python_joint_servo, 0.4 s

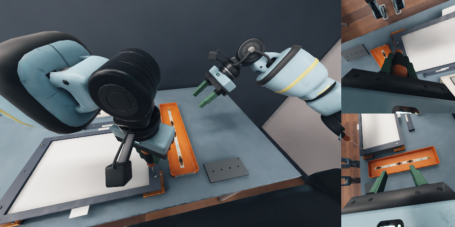R joints 105 53 -67 96 -65 78 133, 521 -190 213, 1 65 -76, 100 0 1, 62. L joints 126 16 -81 121 105 -95 -106, 322 14 206, 1 1 -100, 53 85 1, 29. Torso joints 428. Base. Head -10 45. Camera 183 -14 490, 70 -13 -70, -18 -98 0
right.servo_j([1.840, 0.918, -1.171, 1.680, -1.130, 1.364, 2.323])
right.gripper.move(0.062)
left.servo_j([2.199, 0.276, -1.417, 2.106, 1.839, -1.656, -1.842])
left.gripper.move(0.029)
torso.move(0.428)
base.move(0.000, 0.000, 0.000)
head.move(-0.178, 0.780)

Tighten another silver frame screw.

right.servo_j([1.837, 0.919, -1.169, 1.681, -1.131, 1.364, 2.322])
left.servo_j([2.289, 0.296, -1.501, 2.115, 1.883, -1.566, -0.909])
left.gripper.move(0.000)
